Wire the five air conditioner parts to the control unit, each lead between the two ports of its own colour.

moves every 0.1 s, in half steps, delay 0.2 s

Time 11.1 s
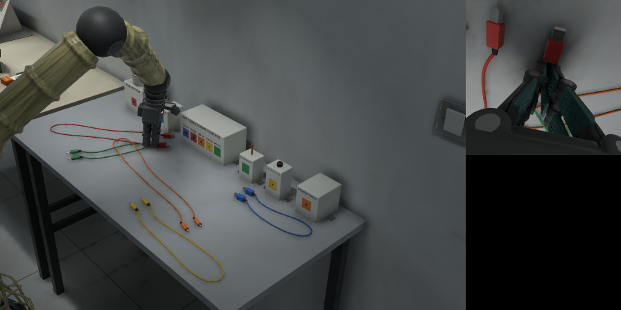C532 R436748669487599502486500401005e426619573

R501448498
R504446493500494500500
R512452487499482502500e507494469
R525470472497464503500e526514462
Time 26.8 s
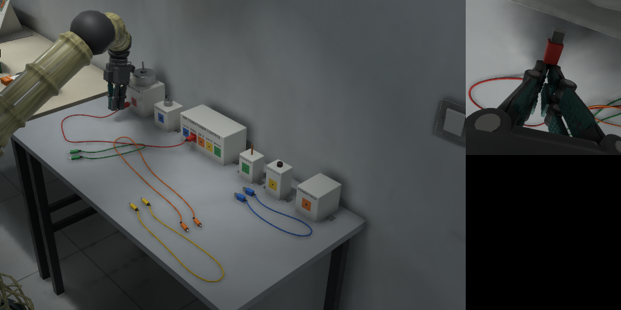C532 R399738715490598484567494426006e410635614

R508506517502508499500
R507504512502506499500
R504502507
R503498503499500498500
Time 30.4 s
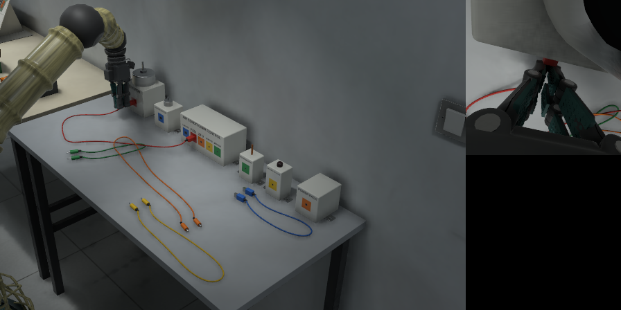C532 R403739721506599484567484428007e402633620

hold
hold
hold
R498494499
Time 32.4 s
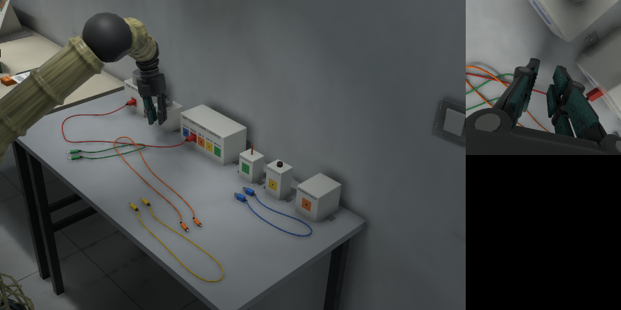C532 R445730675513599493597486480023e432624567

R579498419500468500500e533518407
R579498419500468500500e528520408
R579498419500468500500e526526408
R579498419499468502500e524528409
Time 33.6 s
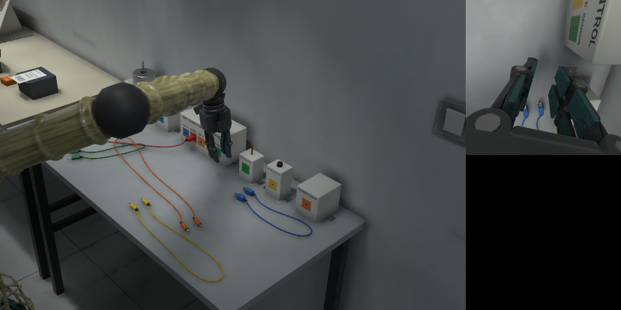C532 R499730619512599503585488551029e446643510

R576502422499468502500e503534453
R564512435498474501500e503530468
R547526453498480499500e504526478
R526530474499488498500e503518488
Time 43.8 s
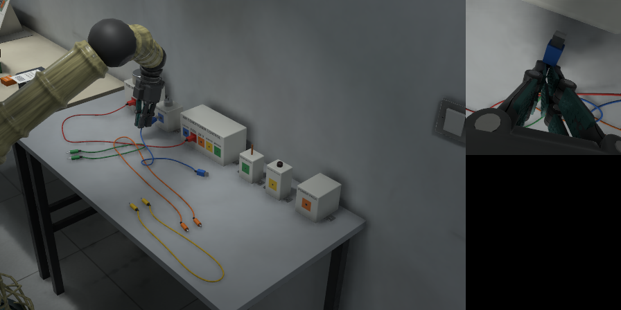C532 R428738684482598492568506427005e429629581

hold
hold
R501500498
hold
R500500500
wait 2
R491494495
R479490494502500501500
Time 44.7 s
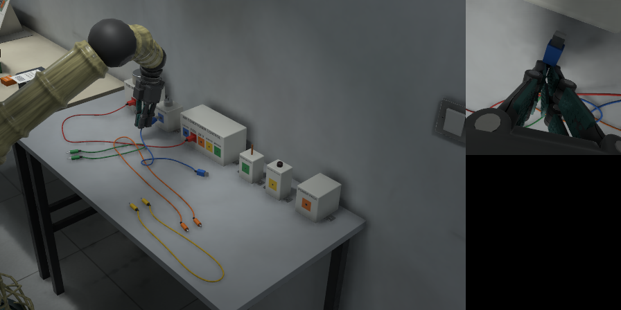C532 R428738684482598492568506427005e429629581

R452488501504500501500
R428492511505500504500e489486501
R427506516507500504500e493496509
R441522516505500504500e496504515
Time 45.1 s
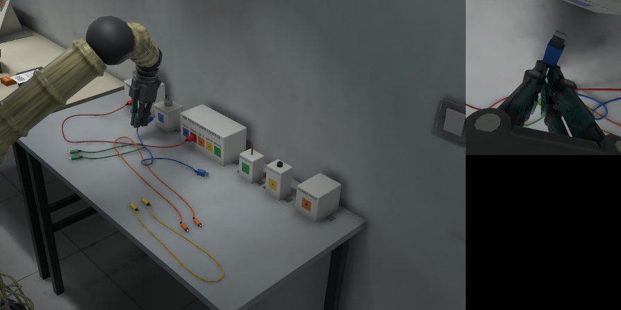C532 R421736684481598494568508427005e427626581

R466538511503500503500e501514519
R486546506e506520516
R498538499e507518510
R501524498e505512505
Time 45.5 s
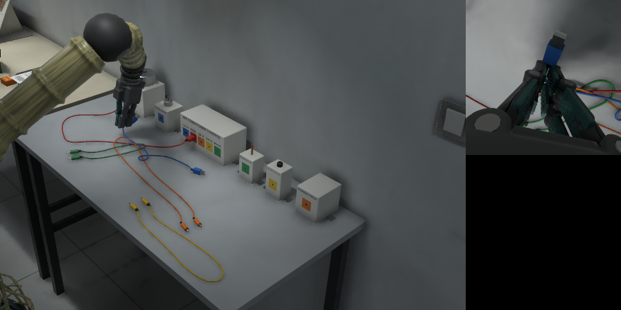C532 R410742687479598497568512427005e427628584

R500510500e503506503
R500502500500500500510
R500498500
R500496500500500500512
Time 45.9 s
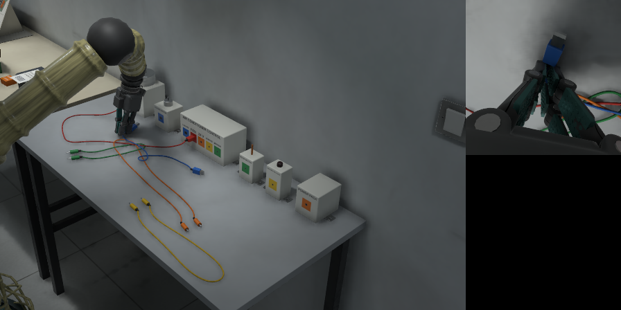C532 R410747687479598497568512427005e428630585

R502492501
R502486501502500499507
R506480500506500500500
R510474501513502499508
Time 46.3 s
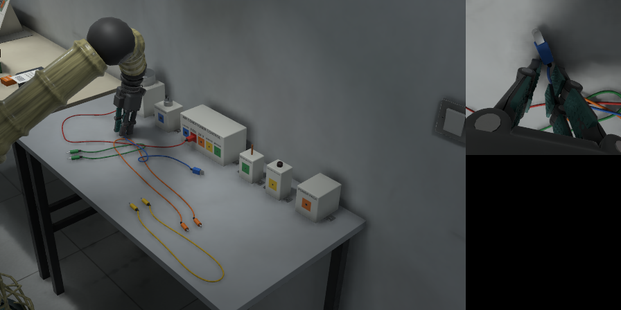C532 R410746687479598497568512427021e428629584

R516472501519504499500
R516474501523502500500
R513482499519502499500
R508488500513502499500
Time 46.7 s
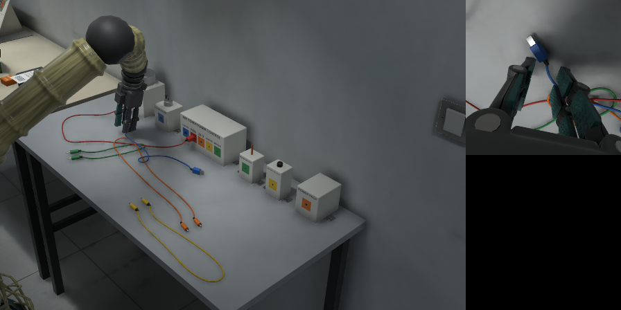C532 R413740687480598508567520428033e430626576

hold
R500498500502500501503
hold
hold
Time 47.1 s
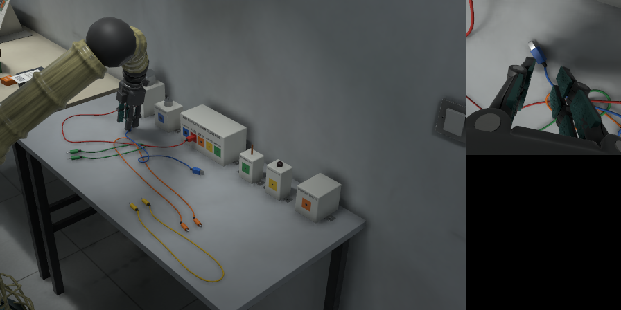C532 R415738687480597516566526429033e431625572

hold
hold
hold
hold
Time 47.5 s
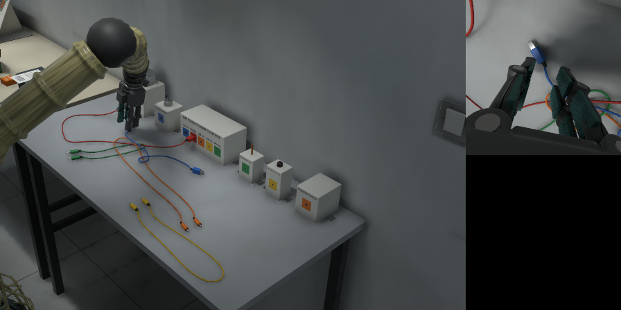C532 R415738687480597517566526429036e431626572

R500502500502490501500e512516495
R502504501501478502493
R504506499502462507500
R504508499502446509487
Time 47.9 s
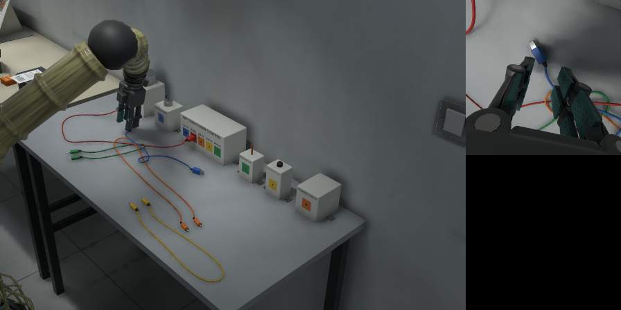C532 R415738687478596515571527435036e433629571

R506510500502434509500e540574507
R506510500501430511491e535576516
R504514499501434511500e523564523
R502516499500442508500e513552529
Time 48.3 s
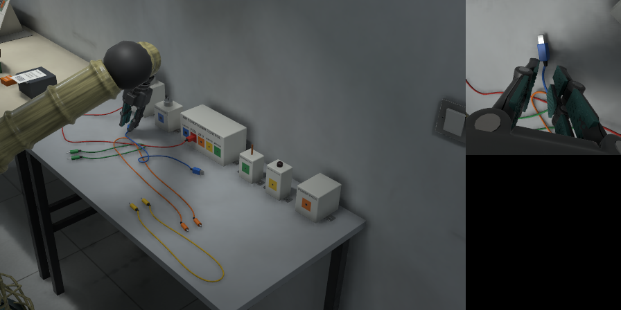C532 R417740687467594503591533474014e441644573

R497520497498458506500
R492524498499476504500
R492520498499490502500
R494514498
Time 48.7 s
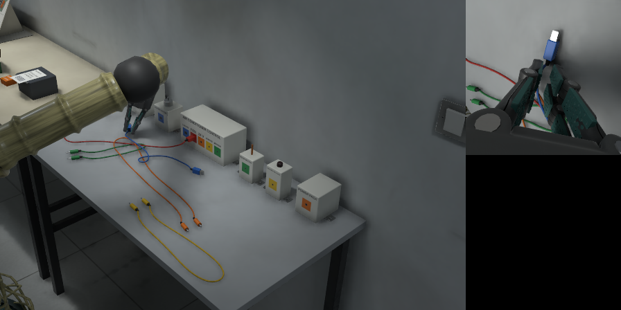C532 R416745686463592492593538504014e443652578

R496510499
R496506499500500500493
R498502499
hold
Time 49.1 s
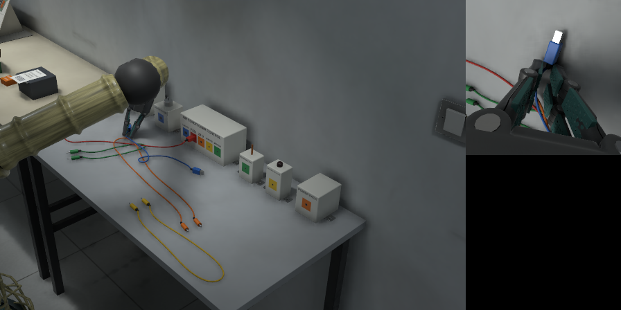C532 R415747686463592491592538506014e443653578

hold
hold
R500500500500502500497
hold
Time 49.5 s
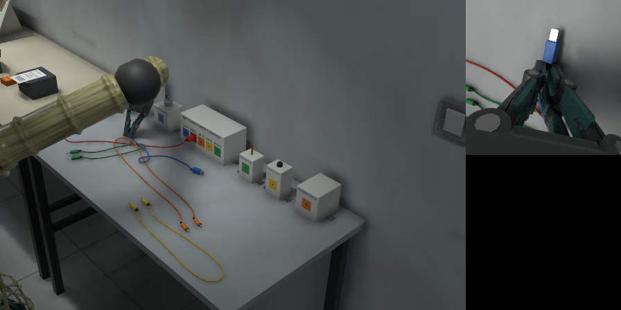C532 R415747686463592491592538506007e443653578

hold
R494494500501500467500
R490490499504498435500e428378533
R484490499504498420500e397362554
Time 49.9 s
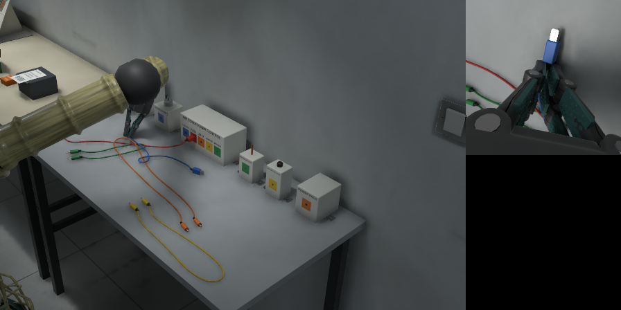C532 R415747686471595492595530505006e441648579

R484496499504500420500e376368571
R488502497505500424500e374396578
R488502497503500430500e372422584
R490504499504500451500
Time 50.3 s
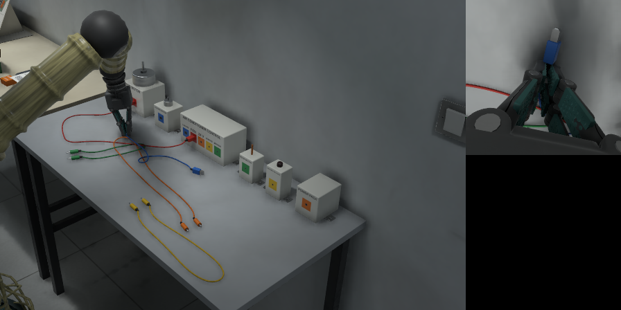C532 R412746686528596495596473505006e417622593

R492506500
R496508499497500503500
R498506499495500517500
R496508501495500526500
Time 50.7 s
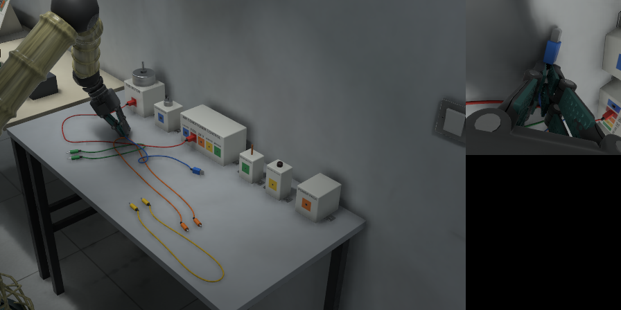C532 R410747685546589495589455504006e405616601

R494510500495502532500e565542469
R496508501494502534500e567550469
R498508501493500531500e558548473
R498510501494500529500e552548479
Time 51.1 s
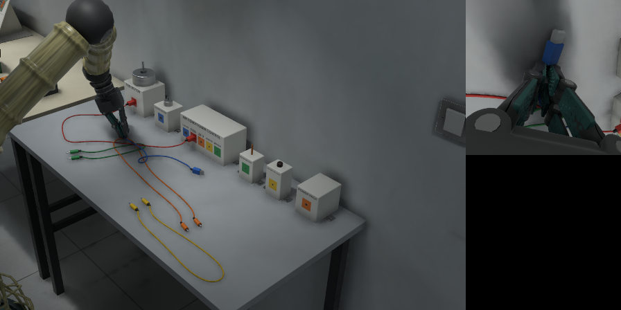C532 R410747685526596492597474505006e417623594

R496512501494500527500e546548484
R498512501493500523500
R498512501494500521500
R498512501496500513500
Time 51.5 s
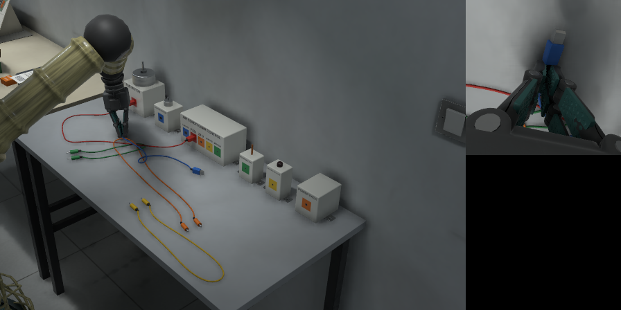C532 R409748686507599488600494505005e427632590

hold
R498502499
R498492499
R499472502
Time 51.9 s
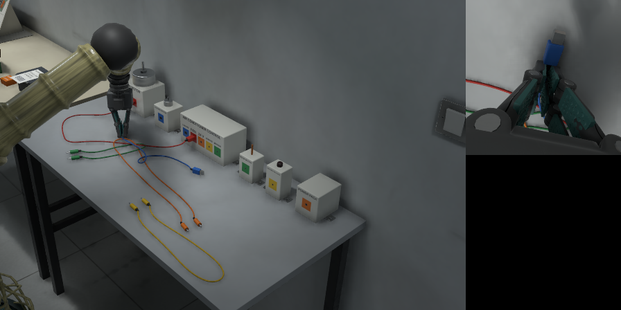C532 R409748686501599487600500505006e429634589

R499450502e495482488
R502442499498506499500e495478482
R509448496498516499500e492476483
R521460493497534497500e491476487
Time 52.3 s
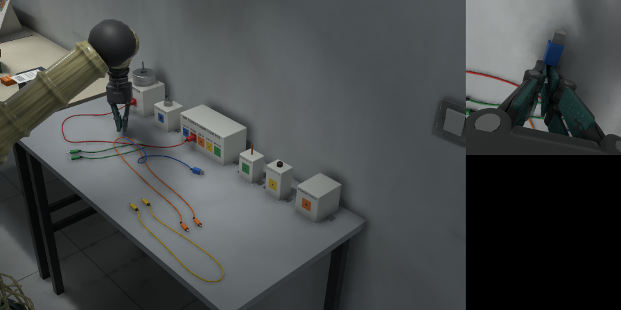C532 R409739686501599486600500503006e428631587

R532474490497552497500e493480490
R543486489495566496500e492484491
R545490488495574496500e491486493
R543496489495570496500e495490496
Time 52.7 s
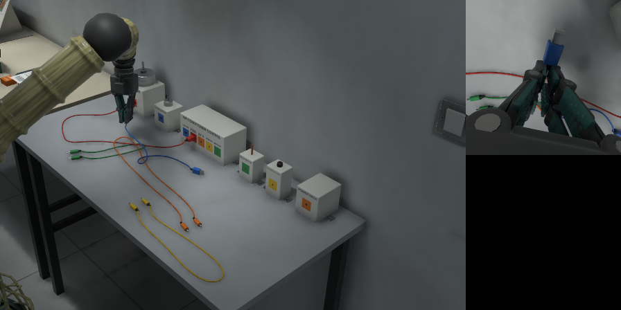C532 R416733684497599484594497467006e426626584

R540502493494560498500e500498500
R535514502496542499500
R528526510498522499500
R520526512498508499500
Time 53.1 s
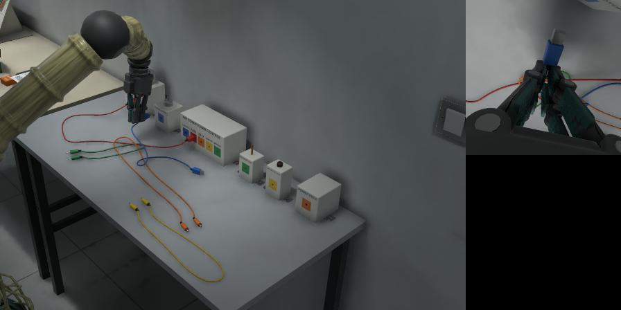C532 R425733682491598483571495430006e426626584

R511520512
R505510505501500498500
hold
hold
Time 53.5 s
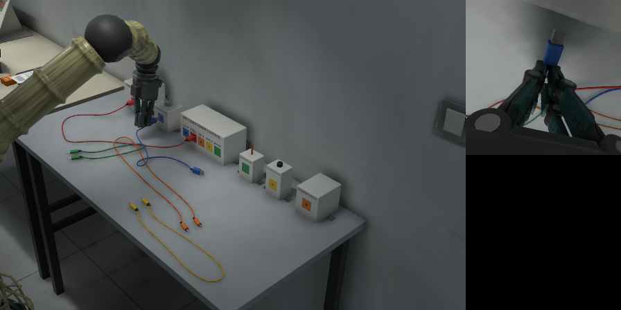C532 R428738684490598483568494427006e426629587

R500500500
hold
hold
R498502506501502498500
R499504510501506496500
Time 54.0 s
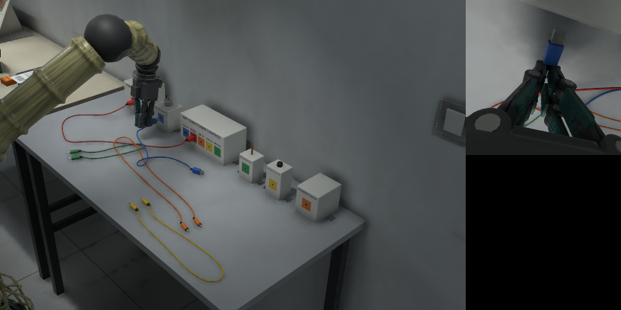C532 R428738684491598483568494427006e426628587

R504506516499506496500
R507504519500506494500
R506504516
R504500509
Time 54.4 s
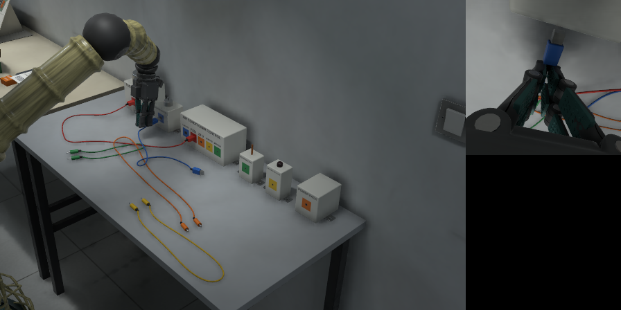C532 R429739687493598483565491424006e424628590

R503500505499500498500
R503500503497500495500
R503498505497500489500e485494515
R505498505496498484500
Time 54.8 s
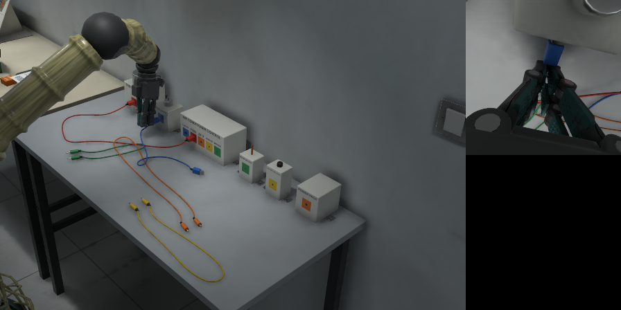C532 R429739689495598482564489424006e423629593

R505498504494496484500
R505496504494494484500
R505496505501492490500
R503498503507492496500
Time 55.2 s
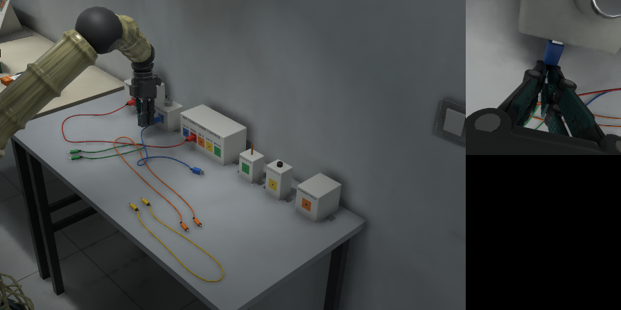C532 R430739689506597478564479426006e417626597

R504498501
R503498503502498499500
hold
hold
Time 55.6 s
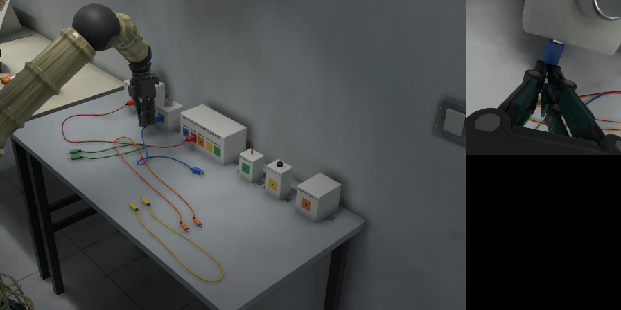C532 R430739689508598481566480428006e417625596

R505498505
R509498507
R511498512
R516498515
R516498515
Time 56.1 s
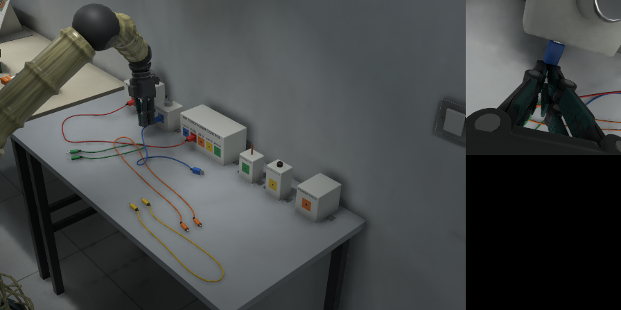C532 R430739690508598480567480428005e417625596

R514500510
R513500512
hold
hold
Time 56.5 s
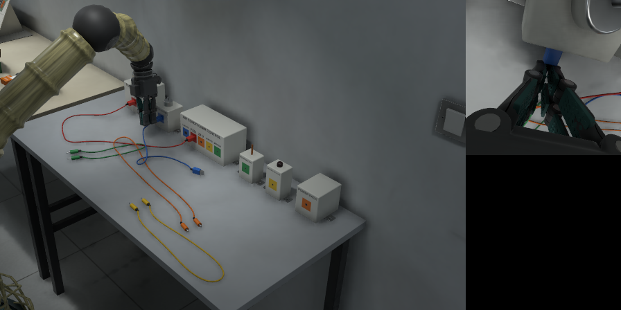C532 R431739690508598480567480428006e417626597

hold
R505500504
R500500500
R499500498
hold
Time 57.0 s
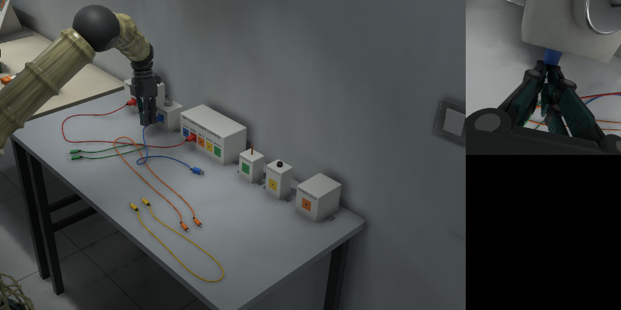C532 R431739690508598480567480428006e417625597

hold
R498500499500500500514
hold
hold
